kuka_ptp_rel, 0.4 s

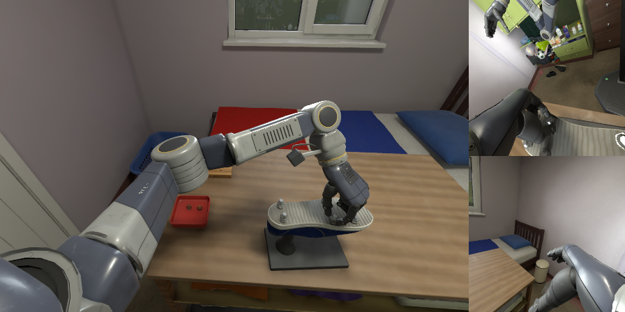R joints 96 53 -10 121 66 -103 29, 302 -502 373, 61 8 -79, 60 -70 39, 96, tips 15 -12 123, 21 106 124, 4 106 125, -13 107 122, -28 104 102. L joints 4 85 -74 53 111 -86 -70, 495 -74 194, 0 0 -100, 49 87 0, 7, tips 16 -32 125, 16 -62 126, 7 -45 63, -10 -42 56, -22 -42 51. Torso joints 544. Base. Head 22 39. Camera 113 30 636, 72 29 -63, 37 -93 0

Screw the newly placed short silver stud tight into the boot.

R: PTP_REL {A1 0.03, A2 -0.20, A3 -0.02, A4 0.02, A5 -0.04, A6 0.07, A7 -0.16}
L: PTP_REL {A1 10.84, A2 0.47, A3 -5.34, A4 21.45, A5 -11.48, A6 20.83, A7 40.39}
L: GRIP(15.2)
L: SET_thumb({thumb_x 0.1, thumb_y 4.1, thumb_z 0.1})
L: SET_index({index_x 0.3, index_y -4.5, index_z 0.1})
L: SET_middle({middle_x 0.1, middle_y 2.0, middle_z 7.2})
L: SET_ring({ring_x 0.1, ring_y 2.3, ring_z 6.1})
L: SET_little({little_x 0.3, little_y 1.2, little_z 4.7})
